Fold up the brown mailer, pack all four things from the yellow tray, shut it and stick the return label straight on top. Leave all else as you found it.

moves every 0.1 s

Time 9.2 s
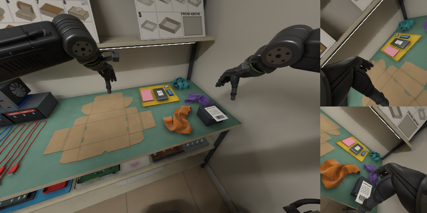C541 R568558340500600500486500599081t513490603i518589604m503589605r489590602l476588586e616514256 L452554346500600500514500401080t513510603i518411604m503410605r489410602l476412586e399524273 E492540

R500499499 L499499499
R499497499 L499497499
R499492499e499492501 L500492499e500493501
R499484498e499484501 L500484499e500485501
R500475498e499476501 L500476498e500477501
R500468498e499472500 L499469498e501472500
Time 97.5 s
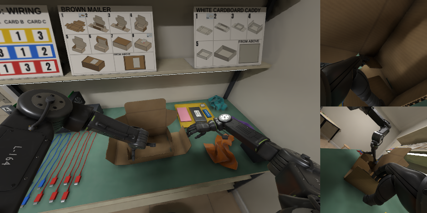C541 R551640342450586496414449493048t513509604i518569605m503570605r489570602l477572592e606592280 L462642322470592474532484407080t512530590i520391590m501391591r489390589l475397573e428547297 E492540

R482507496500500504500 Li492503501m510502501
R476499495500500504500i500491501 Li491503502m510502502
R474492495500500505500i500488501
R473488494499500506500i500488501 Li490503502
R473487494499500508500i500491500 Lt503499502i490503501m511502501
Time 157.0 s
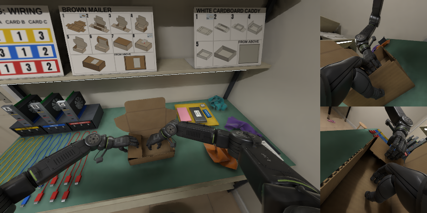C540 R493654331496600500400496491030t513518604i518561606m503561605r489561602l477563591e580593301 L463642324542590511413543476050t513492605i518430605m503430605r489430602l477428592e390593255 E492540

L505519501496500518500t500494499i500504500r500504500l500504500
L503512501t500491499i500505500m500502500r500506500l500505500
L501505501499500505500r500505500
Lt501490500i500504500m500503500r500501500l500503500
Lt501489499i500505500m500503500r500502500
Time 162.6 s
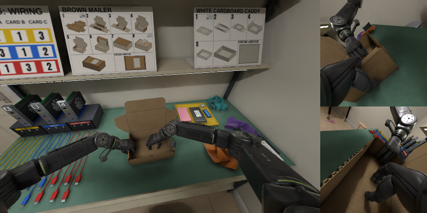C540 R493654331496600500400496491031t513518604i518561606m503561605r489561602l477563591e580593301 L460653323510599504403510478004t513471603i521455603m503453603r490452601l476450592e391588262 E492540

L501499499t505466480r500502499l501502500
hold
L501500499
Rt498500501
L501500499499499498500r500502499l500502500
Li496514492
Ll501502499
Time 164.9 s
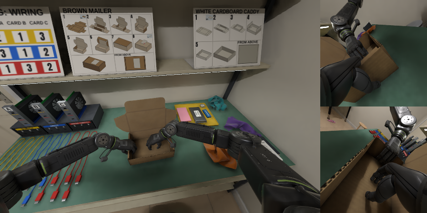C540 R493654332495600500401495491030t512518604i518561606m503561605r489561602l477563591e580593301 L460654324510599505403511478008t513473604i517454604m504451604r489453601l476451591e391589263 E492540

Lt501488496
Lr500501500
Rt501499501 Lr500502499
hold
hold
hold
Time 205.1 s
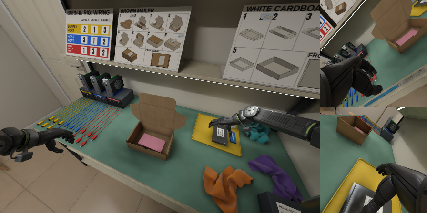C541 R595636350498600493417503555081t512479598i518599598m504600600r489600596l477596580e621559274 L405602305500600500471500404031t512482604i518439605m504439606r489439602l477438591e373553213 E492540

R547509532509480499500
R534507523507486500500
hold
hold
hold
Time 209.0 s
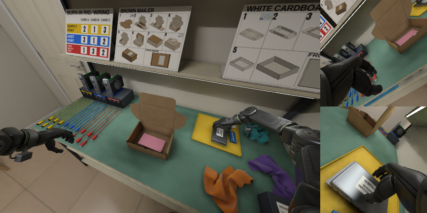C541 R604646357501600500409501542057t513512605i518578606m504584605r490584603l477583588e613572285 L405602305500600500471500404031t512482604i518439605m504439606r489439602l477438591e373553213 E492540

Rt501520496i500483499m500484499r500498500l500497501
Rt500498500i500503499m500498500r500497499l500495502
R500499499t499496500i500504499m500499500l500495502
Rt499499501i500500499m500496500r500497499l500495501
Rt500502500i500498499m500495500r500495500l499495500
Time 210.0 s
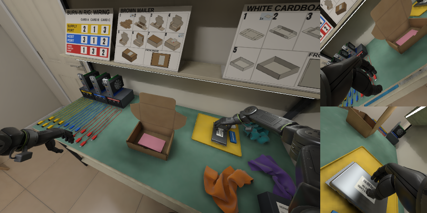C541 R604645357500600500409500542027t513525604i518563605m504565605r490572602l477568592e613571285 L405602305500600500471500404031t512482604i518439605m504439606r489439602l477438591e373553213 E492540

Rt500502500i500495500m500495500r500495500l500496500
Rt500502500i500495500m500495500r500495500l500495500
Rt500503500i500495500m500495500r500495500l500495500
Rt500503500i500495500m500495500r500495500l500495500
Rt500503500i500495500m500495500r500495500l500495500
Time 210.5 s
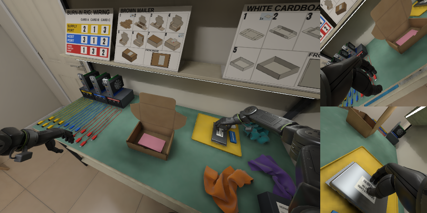C541 R604645357500600500409500542016t513528604i518555605m504557605r490565602l477560592e613571285 L405602305500600500471500404031t512482604i518439605m504439606r489439602l477438591e373553213 E492540

Rt500503500i500495500m500495500r500495500l500495500
Rt500504500i500495500m500495500r500495500l500495500
Rt500504500i500495500m500495500r500495500l500495500
Rt500504500i500495500m500495500r500495500l500495500
Rt500504500i500495500m500495500r500495500l500495500
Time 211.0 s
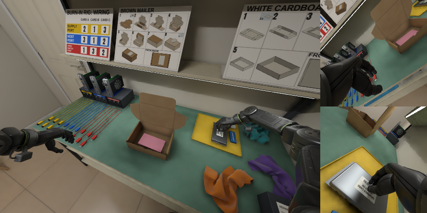C541 R604645357500600500409500542003t513533605i518548605m504549605r490557602l477552592e613571285 L405602305500600500471500404031t512482604i518439605m504439606r489439602l477438591e373553213 E492540

Rt500499500i500499500m499500500r500493500l500499500
Rt500490500i500508500m500507500r499500500l500506500
Rt500484500i500515500m500513500r500508500l499511500
Rt500480500i500519500m500514500r500512500l500516500
Rt500480500i500519500m500515500r500515500l500518500
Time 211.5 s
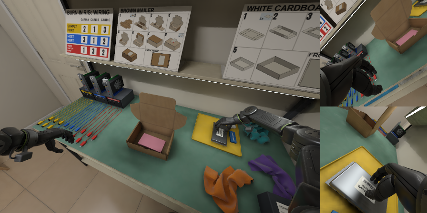C541 R604645357500600500409500542032t513517605i518562606m503561605r489562602l477564592e613571285 L405602305500600500471500404031t512482604i518439605m504439606r489439602l477438591e373553213 E492540

Rt500481500i500518500m500517500r500517500l499518498
Rt500481500i500518500m500520500r500520500l500516496
Rt500482499i500515500m500520500r500518500l500514494
Rt500482496i500517496m500519497r500516497l500513493
Rt500484493i500516493m500517494r500514496l500514491
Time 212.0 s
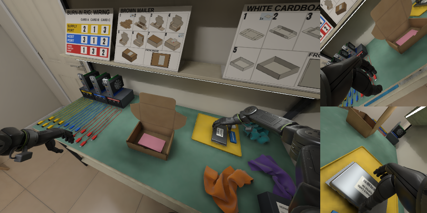C541 R604645357500600500409500542081t513489603i518590604m503590604r489589601l476589585e613571285 L405602305500600500471500404031t512482604i518439605m504439606r489439602l477438591e373553213 E492540

Rt500488494r500512495
Rt500494496i500506496m500506497
Rt500498499
Rt501500500
hold
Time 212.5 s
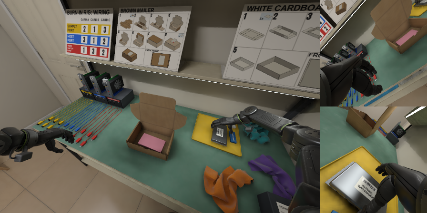C541 R604645357500600500409500542081t513481599i518598599m503599600r489599597l476596579e613571285 L405602305500600500471500404031t512482604i518439605m504439606r489439602l477438591e373553213 E492540

Rt499500500
hold
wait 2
R500503499
R500508499
R500512499501501500500
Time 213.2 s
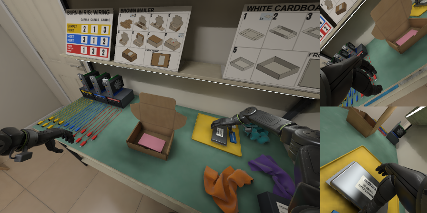C541 R604647357500600500409500542081t512481599i518598599m503599600r489599597l476596579e612572285 L405602305500600500471500404031t512482604i518439605m504439606r489439602l477438591e373553213 E492540

R500513499
R500514499501502500500
R500514499
R500510499
hold
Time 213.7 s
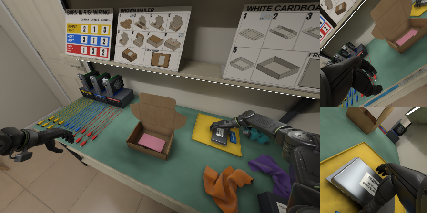C541 R604653357500600500410500543081t512481599i518598599m503599600r489599597l476596579e610575286 L405602305500600500471500404031t512482604i518439605m504439606r489439602l477438591e373553213 E492540

hold
hold
Rt500501501i500499501m500498501r500498501l500498501
Rt500505502i500496503m500495503r500495503l500495504
Rt500505503
Ri500494503m500495503r500496503l500495504
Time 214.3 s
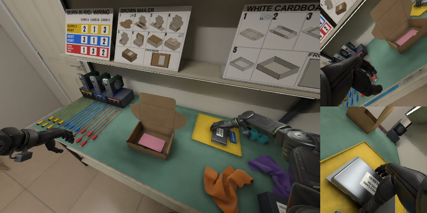C541 R604653357500600501410500543081t512485601i518595601m503594603r489594600l476592583e610576286 L405602305500600500471500404031t512482604i518439605m504439606r489439602l477438591e373553213 E492540

Rt500502501i500493503m500495502r500495503l500495504
Rt500506503i500494503m500495502r500495502l500494504
Rt500507502m500496501r500494501
Rt501501501i500501499m500496501r500495500
Rt501510503i500495502m500499500
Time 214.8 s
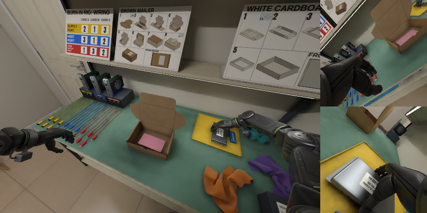C541 R604653358500600501410500543081t512486601i518591603m503589605r489588602l477585587e611576286 L405602305500600500471500404031t512482604i518439605m504439606r489439602l477438591e373553213 E492540

Rt501523505i500489503m500496501r500497501
Rt501535505i499483504m500493501r500495501
Rm500492501r500494501
Rt501532503i499483504m500491501r501493502l500499500
Rm500490501
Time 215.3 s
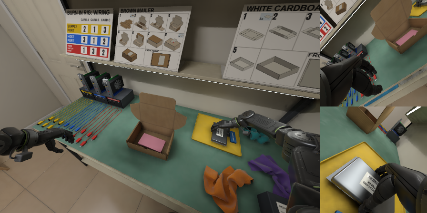C541 R604653358500600501410500543081t513490603i517590604m503590605r489589602l477584588e610576286 L405602305500600500471500404031t512482604i518439605m504439606r489439602l477438591e373553213 E492540

Rt500531503
Ri500482504m500491501r500494501
hold
R500500500
R500497500
R499493500
R499490499
R500486499
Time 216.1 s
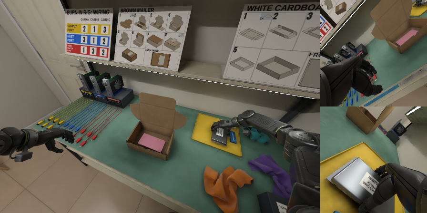C541 R604651358500600500410500543081t513490603i518590604m503589605r489589602l477584587e611575285 L405602305500600500471500404031t512482604i518439605m504439606r489439602l477438591e373553213 E492540

R500483498
R500480498
R499479499
R499481499
R500487499
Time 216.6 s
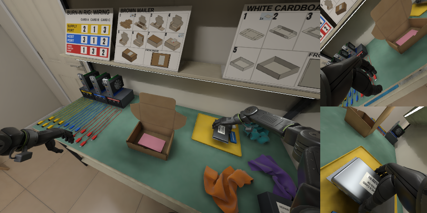C541 R604644357500600501410500543081t513490603i518590604m503589605r489589602l477584587e614571283 L405602305500600500471500404031t512482604i518439605m504439606r489439602l477438591e373553213 E492540

hold
Rt499531503m501491501r501493502
hold
hold
R495487496499502500500e505488497
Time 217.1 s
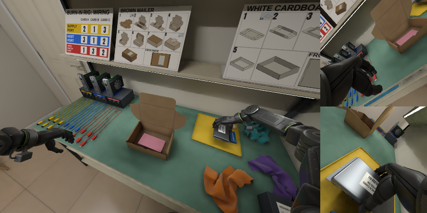C541 R604643358500600501410500543081t512490603i518590604m504589605r490589602l477584587e614570283 L405602305500600500471500404031t512482604i518439605m504439606r489439602l477438591e373553213 E492540

R489476491498504500500e512481489
R476472482496510500500
R464477472494515500500
R455483466493518500500
R451487463492520501500
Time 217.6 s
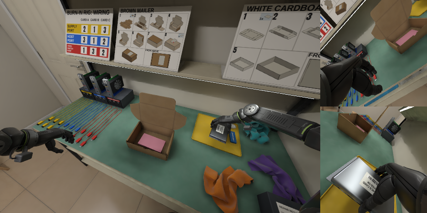C541 R594635350501600494417504556081t512490603i518590604m504589605r490589602l477584587e621562274 L405602305500600500471500404031t512482604i518439605m504439606r489439602l477438591e373553213 E492540

R449488463492521501500
R449488463492521501500
R449488463492521501500
R449488463492521501500
R448488465492521501500
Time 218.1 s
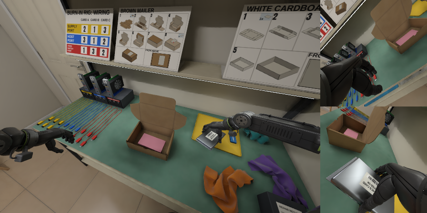C541 R573631335498599483438512578081t512490603i518590604m504589605r490589602l477584587e626559265 L405602305500600500471500404031t512482604i518439605m504439606r489439602l477438591e373553213 E492540

R446489468493521500500
R444490475494522500500t499530503m500491501r500494501
R441492482495522499500
R439493491497522498500e478503545
R438494499499521498500
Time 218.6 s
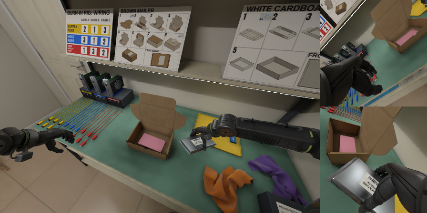C541 R549627325493597476465520591081t512490603i518590604m503589605r489589602l477584587e622560274 L405602305500600500471500404031t512482604i518439605m504439606r489439602l477438591e373553213 E492540

R438495507501520497500
R438496512502519496500
R438497514502519496500e441508560
R438497515502519496500e433497558
R438497515502519496500e426484554
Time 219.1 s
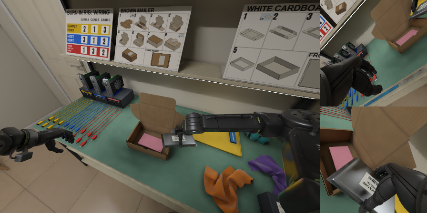C541 R524626330492598479493520598081t512490603i518590604m503589605r489589602l477584587e601562298 L405602305500600500471500404031t512482604i518439605m504439606r489439602l477438591e373553213 E492540

R439497515503518496500e419473548
R439497515503518495500e414467539
R440497515503518495500e411466529
R440496516503519495500t500529503r501493502e407469519
R444496515503518495500e411473509
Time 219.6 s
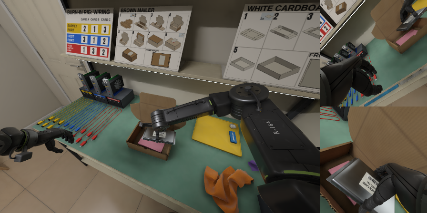C541 R498626337495599484520517596081t512490603i518590604m503589605r489589602l477584587e566550314 L405602305500600500471500404031t512482604i518439605m504439606r489439602l477438591e374553213 E492540

R460496510503513497500e435480502
R479497505
hold
hold
hold
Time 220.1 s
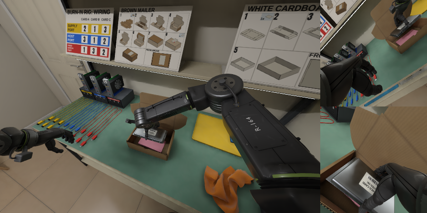C541 R488625340496599487532514594081t512490603i518590604m504589605r490589603l477584587e551545315 L406602305500600500471500404031t512482604i518439605m504439606r489439602l477438591e374553213 E492540

hold
R501511502507500498500
R503524505512500496500
R503536505512500496500
R503541503508500497500e482526500
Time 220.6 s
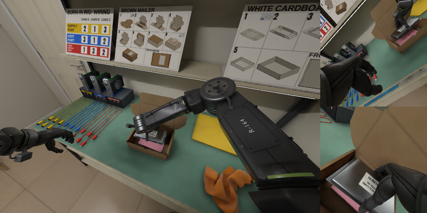C541 R488632342499600496532504595081t512490603i518589604m504589605r490589603l477584587e547549315 L405602305500600500471500404031t512482604i518439605m504439606r489439602l477438591e374553213 E492540

R502542501e484528499 Le500500501
R502539499e487528499
R501532498e491523498 Le500500501
R501524498
R501514499
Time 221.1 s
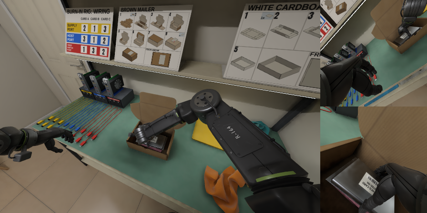C541 R489646342501600499532500595081t512490603i518589604m504589605r490588603l477584587e543558314 L405601305500600500471500404031t512482604i518439605m504439606r489439602l477438591e374552212 E492540

hold
hold
R501499499501500500500
Rt500528504r500494501
hold
